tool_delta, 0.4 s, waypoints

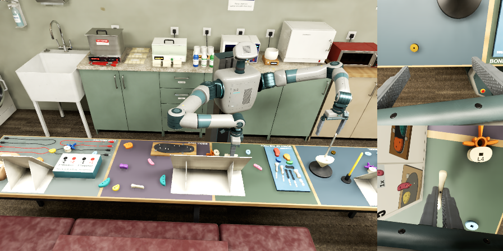R 283 1085 1119, -1 100 0, 6 0 100, 9. L 909 1011 1254, 0 100 0, -99 0 -10, 128. Base. Camera 1178, 1 61 79, 100 -2 0

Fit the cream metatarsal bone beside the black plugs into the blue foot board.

R384483503500499554491 L500500501500500500500 B500500500
